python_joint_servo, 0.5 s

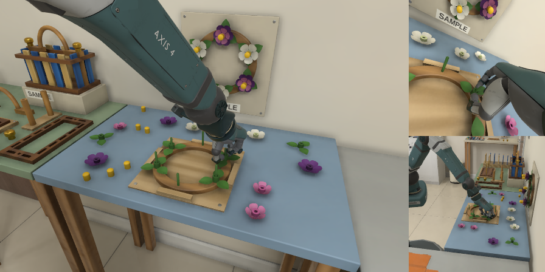R joints 40 27 109 5 12, 515 -359 18, 10 8 -99, 64 -77 0, 5, tips 18 32 106, 19 61 108, 7 44 66. Torso joints 487. Base. Camera -1 -280 407, 85 -4 -52, -4 -100 2
arm.servo_j([0.706, 0.477, 1.908, 0.094, 0.218])
arm.gripper.move(0.005)
arm.move_thumb(0.018, 0.032, 0.106)
arm.move_index(0.019, 0.061, 0.108)
arm.move_middle(0.007, 0.044, 0.066)
torso.move(0.487)
base.move(0.000, 0.000, 0.000)

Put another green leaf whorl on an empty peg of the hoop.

arm.servo_j([0.705, 0.445, 1.901, 0.134, 0.218])
arm.gripper.move(0.009)
arm.move_thumb(0.018, 0.030, 0.107)
arm.move_index(0.018, 0.064, 0.108)
arm.move_middle(0.007, 0.043, 0.071)
